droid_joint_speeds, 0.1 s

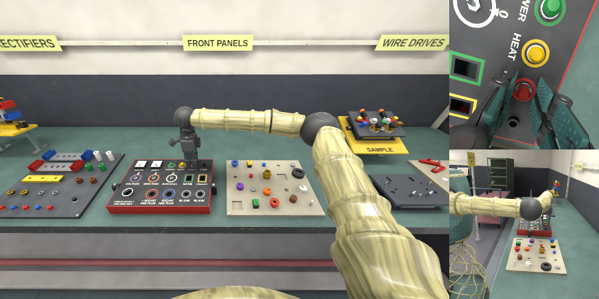R joints 91 27 87 94 -89 -88 -11, 760 5 875, 0 0 -100, 98 -21 0, 28. Torso joints 565. Base. Head -12 38. Camera 123 -18 1429, 77 -16 -61, -21 -98 0

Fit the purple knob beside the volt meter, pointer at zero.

[-0.04, 0.01, 0.08, 0.01, -0.03, -0.06, 0.00, 0.75, 0.025, 0.000, 0.000, 0.00, 0.00, 0.00]
